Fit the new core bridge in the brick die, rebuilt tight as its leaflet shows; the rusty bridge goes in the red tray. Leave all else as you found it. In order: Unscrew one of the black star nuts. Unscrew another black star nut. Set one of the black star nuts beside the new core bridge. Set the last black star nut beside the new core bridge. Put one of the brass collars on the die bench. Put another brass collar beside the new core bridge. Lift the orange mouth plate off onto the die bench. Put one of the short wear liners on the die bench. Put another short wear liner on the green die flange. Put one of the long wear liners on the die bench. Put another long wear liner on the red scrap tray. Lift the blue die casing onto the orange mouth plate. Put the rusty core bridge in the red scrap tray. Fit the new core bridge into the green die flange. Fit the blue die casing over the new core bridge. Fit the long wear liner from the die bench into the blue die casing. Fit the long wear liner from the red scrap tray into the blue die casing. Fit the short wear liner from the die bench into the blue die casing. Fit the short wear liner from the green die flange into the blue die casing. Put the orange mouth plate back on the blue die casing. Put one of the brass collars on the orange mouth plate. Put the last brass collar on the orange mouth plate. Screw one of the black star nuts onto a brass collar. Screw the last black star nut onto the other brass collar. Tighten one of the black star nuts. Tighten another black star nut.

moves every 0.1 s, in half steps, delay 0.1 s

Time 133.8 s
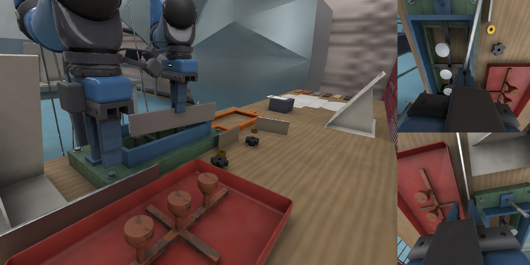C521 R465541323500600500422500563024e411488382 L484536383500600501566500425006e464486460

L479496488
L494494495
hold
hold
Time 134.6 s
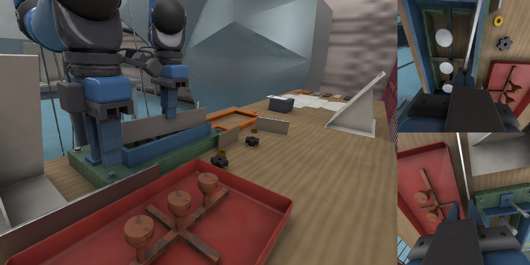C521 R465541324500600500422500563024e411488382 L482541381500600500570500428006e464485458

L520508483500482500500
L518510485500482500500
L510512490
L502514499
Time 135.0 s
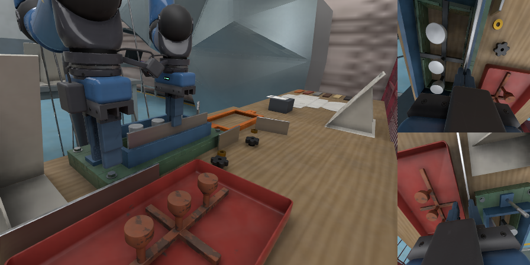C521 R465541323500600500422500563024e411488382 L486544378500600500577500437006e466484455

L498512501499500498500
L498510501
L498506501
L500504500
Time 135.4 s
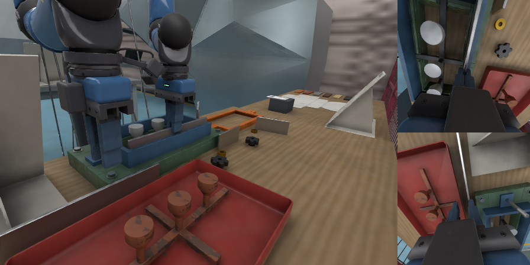C521 R465541324500600500422500563024e411488382 L486548378500600500578500437006e465484455

L500500500
hold
hold
L498502501500500500518
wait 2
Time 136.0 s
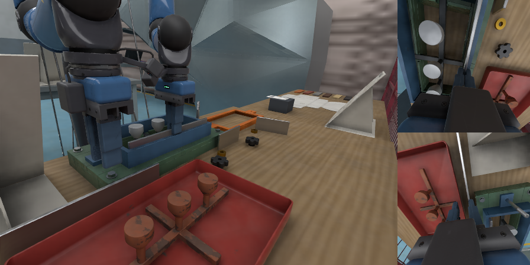C521 R465541324500600500422500563024e411488382 L486548378501600500578500437006e465484455

hold
hold
hold
L501490502
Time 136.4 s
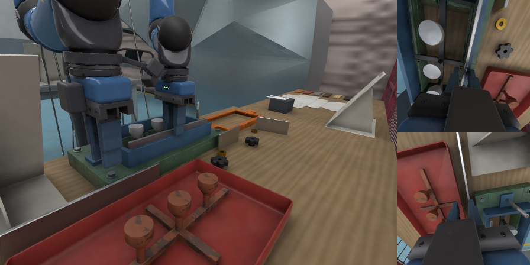C521 R465541324500600500422500563024e411488382 L486548378501600500577500437024e465484455

L501472502
R497504500 L507464507500504500500
R492516499 L524466520500510500500
R483532497 L547478535500518500500
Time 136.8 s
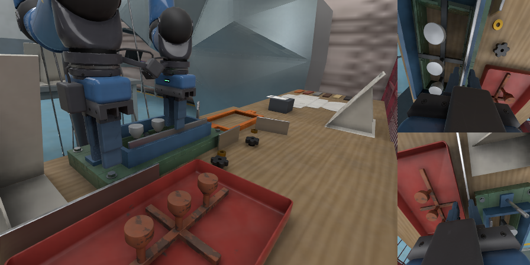C521 R465542323500600500422500563024e410488382 L487543379501600500576500435024e466485457

R477544494 L569496549500528500500
R477546494 L580506558500534500500
R482534495 L584508563500534500500
R490518497 L585508562502534499500
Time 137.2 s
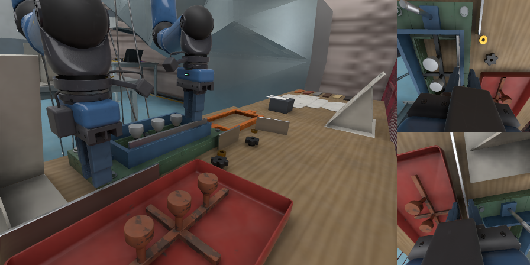C521 R460551322500600501423500563024e408488383 L502542390500600499560499420024e469486464

L584508561502536499500
L583510562502536499500
R500500500 L583512562502536499500
L583514562500534500500
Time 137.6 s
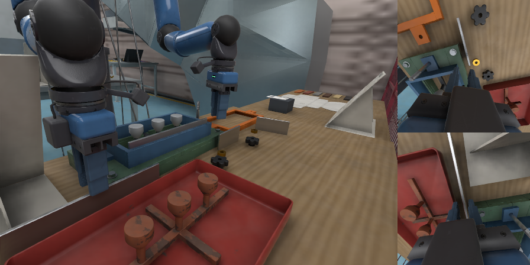C521 R459553322500600500422500563024e408488383 L521544404500600500537500407024e472487468

L584512561500534500500
L585512562502536499500
L585512562500536497500
L584512561500534497500
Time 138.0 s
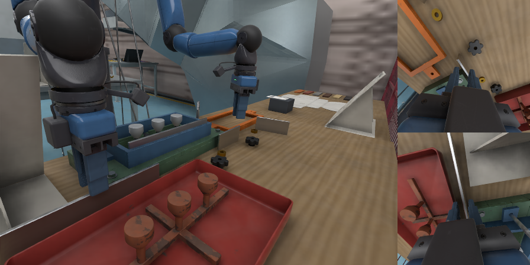C521 R459553322500600500422500563024e408488383 L539547418500600500511500401024e479486469

L584512561502534499500
L584512561502536499500
L584512563500536500500
L581512560500534500500
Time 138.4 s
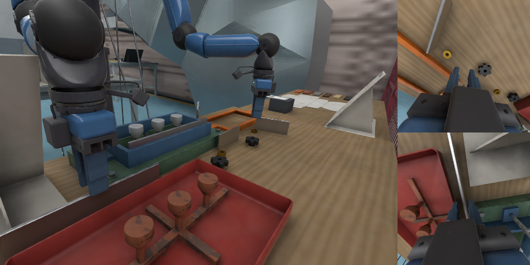C521 R459553322500600500422500563024e408488383 L557550432500600500484500401024e489483470

L580510558502534499500
L565508547502528499500
L545506532500518497500
L525502519500510497500
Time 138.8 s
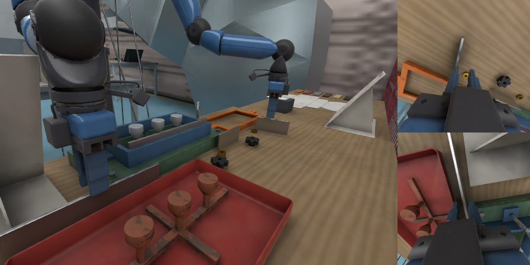C521 R460553322500600500422500563024e408488383 L573552444499600500462500407024e500478471

hold
L503498500500502500500
hold
hold
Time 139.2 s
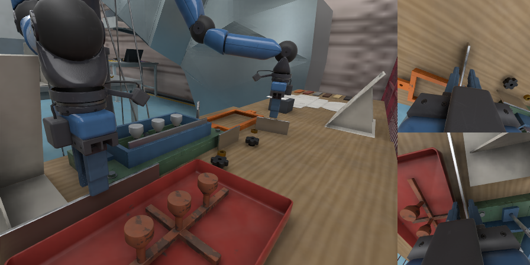C521 R459553322500600500422500563024e408488383 L575552446500600500459500409024e501477471

R500516500
R498532501498498501500
R497526500
R499512498499500498500
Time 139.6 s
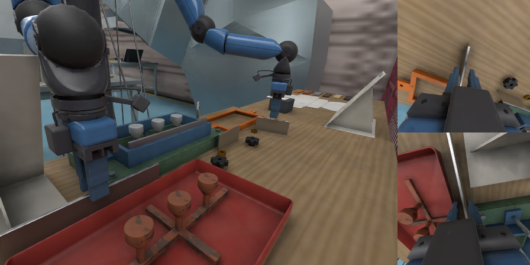C521 R459557322499600500422500562024e409488383 L575553446500600500459500409024e501477471

hold
hold
R501500502500500500476
hold
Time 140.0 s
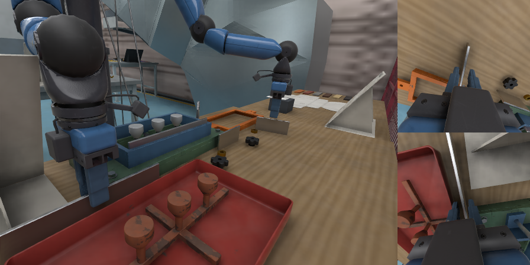C521 R459558322500600499422501563024e408488383 L575553445500600500459500409024e501477471

hold
hold
hold
hold
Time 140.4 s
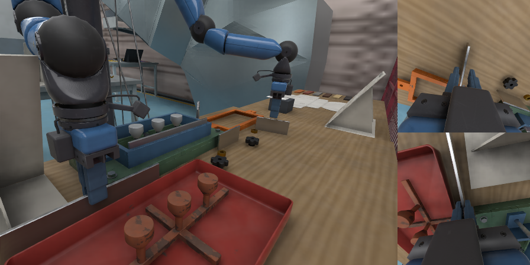C521 R459558322500600499422500563006e408488383 L575553445500600500459500409024e501477471

R500496500
R500482503
R501462509
R507436527500498500500
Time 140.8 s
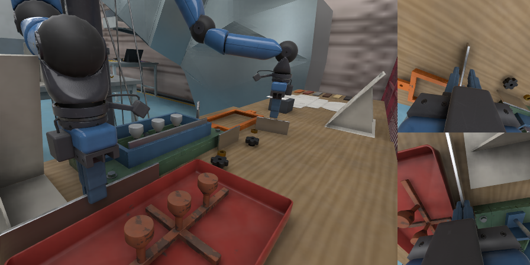C521 R459556322500600500422500563006e408488384 L575553445500600500459500409024e501477471

R510418549
R515412563500496500500
R519418572500496500500
R522430580500496500500 L498500501
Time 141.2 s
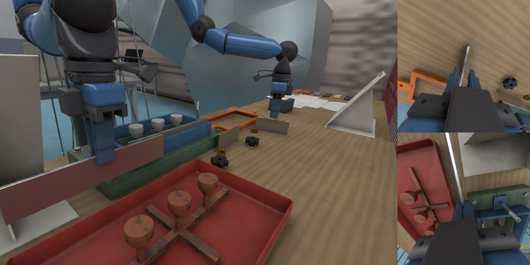C521 R462540333500600499421500561006e404489390 L575553445500600500459500409024e501477471

R524444586500496500500
R526466592502494499500
R525488602502494499500
R522496607502494499500
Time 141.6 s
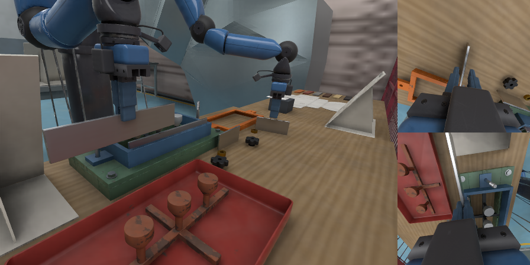C521 R467530353500600499419500558006e400490395 L575553445500600500459500409024e501477471

R519494607500494500500
R512490607500494500500
R503484605502494499500
R489482603502494499500
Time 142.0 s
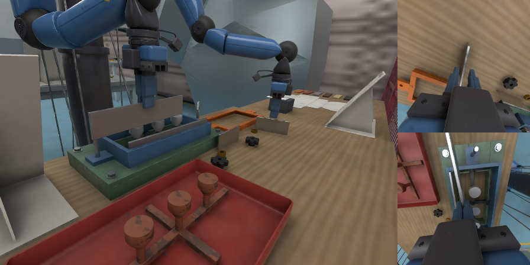C521 R470530376500600499416501555006e394490398 L575553445500600500459500409024e501477471

R477488597503494500500
R476508571
R481528543500498500500
R488536521500498500500
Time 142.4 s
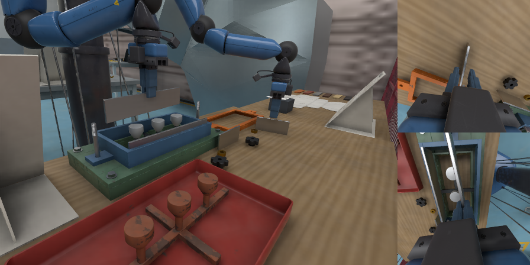C521 R466530393500600500415500552006e387490398 L575553446500600500459500409024e501477471

R493532507
R497516502
hold
hold
